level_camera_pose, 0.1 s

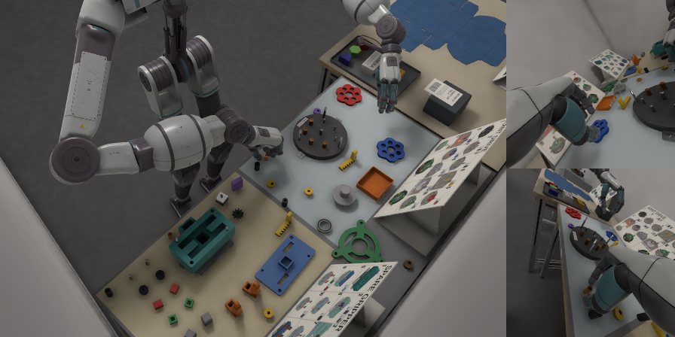R 83 1371 970, 4 100 1, 97 -4 24, 12, tips 22 35 153, 23 81 155, 8 54 92. L 470 1280 1120, -1 88 -48, 1 48 88, 30, tips 21 -33 153, 30 -83 155, 6 -83 155. Base. Camera 2249, 2 83 56, 100 -3 0
R521843493504600501597496524012t500500500i500500500m500500500 L618820530499588452501548588030t500500500i500500500m500500500 B500500500

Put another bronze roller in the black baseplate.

R521843493504600501597496524009t500502501i501496500 Lt500501500
